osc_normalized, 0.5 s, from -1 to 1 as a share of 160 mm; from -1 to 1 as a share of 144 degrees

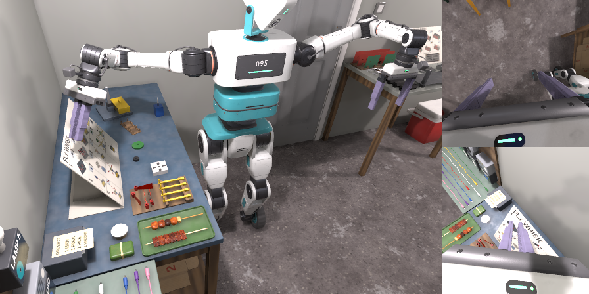R 252 -681 307, 36 -37 -86, -72 -69 0, 14. L 349 473 325, 0 0 -100, 0 -100 0, 128. Base. Camera 1123 -507 871, -75 28 -60, 31 95 5

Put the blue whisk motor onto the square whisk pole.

[0.000, 0.000, 0.000, 0.000, 0.000, 0.000, 0.79, 0.000, 0.000, 0.000, 0.000, 0.000, 0.000, -1.00, -0.155, 0.000, -0.010]
